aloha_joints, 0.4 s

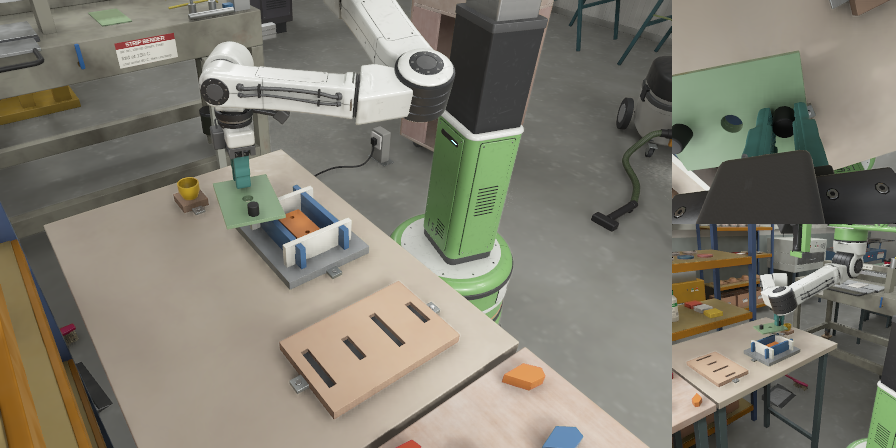R joints -103 73 98 125 -71 -93 -24, 582 199 117, 0 0 -100, 3 -100 0, 20. Torso joints 530. Base. Camera 691 1096 681, -26 -75 -61, -95 32 1
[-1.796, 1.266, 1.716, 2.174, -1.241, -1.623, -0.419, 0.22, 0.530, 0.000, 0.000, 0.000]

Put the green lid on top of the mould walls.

[-2.074, 1.268, 1.772, 2.245, -1.211, -1.609, -0.462, 0.10, 0.530, 0.000, 0.000, 0.000]
